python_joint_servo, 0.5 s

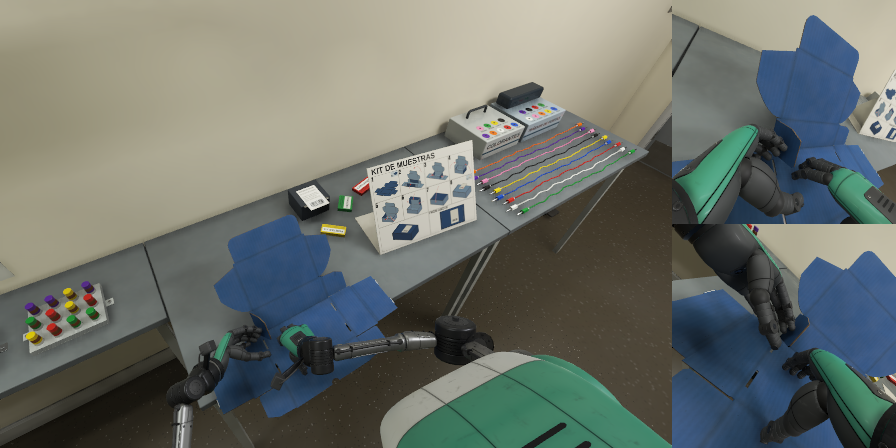R joints 55 14 -69 101 14 -88 64, 488 61 816, 3 -1 -100, 99 10 2, 85, tips 15 -4 125, 21 96 126, 4 97 125, -12 98 122, -28 98 106. L joints 32 44 -28 93 91 -51 34, 542 125 864, -18 -87 -46, -97 7 25, 64, tips 15 -7 124, 21 -86 126, 4 -86 125, -13 -87 122, -27 -89 109. Torso joints 227. Base. Camera 114 196 1752, 57 -38 -73, -53 -85 3
right.servo_j([0.965, 0.251, -1.209, 1.756, 0.251, -1.527, 1.122])
right.gripper.move(0.085)
right.move_thumb(0.015, -0.004, 0.125)
right.move_index(0.021, 0.096, 0.126)
right.move_middle(0.004, 0.097, 0.125)
right.move_ring(-0.012, 0.098, 0.122)
right.move_little(-0.028, 0.098, 0.106)
left.servo_j([0.563, 0.767, -0.491, 1.627, 1.586, -0.892, 0.597])
left.gripper.move(0.064)
left.move_thumb(0.015, -0.007, 0.124)
left.move_index(0.021, -0.086, 0.126)
left.move_middle(0.004, -0.086, 0.125)
left.move_ring(-0.013, -0.087, 0.122)
left.move_little(-0.027, -0.089, 0.109)
torso.move(0.227)
base.move(0.000, 0.000, 0.000)

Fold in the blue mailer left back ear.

right.servo_j([0.959, 0.245, -1.208, 1.716, 0.278, -1.507, 1.105])
right.gripper.move(0.093)
right.move_thumb(0.016, -0.005, 0.124)
right.move_index(0.022, 0.096, 0.126)
right.move_middle(0.005, 0.109, 0.126)
right.move_ring(-0.012, 0.097, 0.122)
right.move_little(-0.028, 0.097, 0.106)
left.servo_j([0.572, 0.759, -0.492, 1.611, 1.589, -0.898, 0.589])
left.gripper.move(0.063)
left.move_index(0.022, -0.085, 0.125)
left.move_middle(0.004, -0.085, 0.125)
left.move_ring(-0.013, -0.086, 0.122)
